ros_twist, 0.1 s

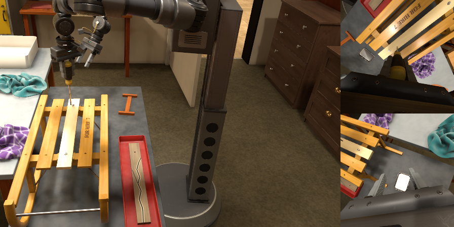R 561 -61 1027, 40 41 -82, 72 -70 0, 62. L 549 248 1115, 0 1 -100, 67 74 1, 29. Base. Camera 177 1481 1744, -4 -84 -54, -100 0 8

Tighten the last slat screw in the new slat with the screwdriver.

right_twist: {linear: {x: 0.000, y: 0.000, z: 0.000}, angular: {x: 0.00, y: 0.00, z: 0.00}}
right_gripper: {position: 0.062}
left_twist: {linear: {x: 0.027, y: -0.143, z: -0.001}, angular: {x: -0.04, y: 0.01, z: 1.44}}
left_gripper: {position: 0.000}
cmd_vel: {linear: {x: 0.000, y: 0.000}, angular: {z: 0.00}}
